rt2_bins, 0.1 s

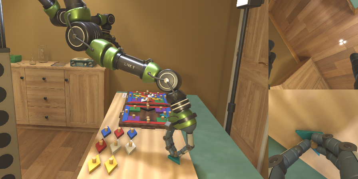R 243 -682 43, -1 11 -99, -8 99 11, 4, tips 0 -12 146, 12 6 146, -12 11 147. L 727 220 256, 48 0 -88, -88 0 -48, 126, tips 0 75 145, 12 -74 147, -12 -74 147. Base. Camera -350 -1049 427, 70 67 -25, 70 -71 4

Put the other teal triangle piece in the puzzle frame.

0 128 128 128 128 128 128 255 128 130 126 128 127 127 128 125 127 128 128 128 128 128 128 0 128 128 128 128 128 128 128 128 128 128 128 128
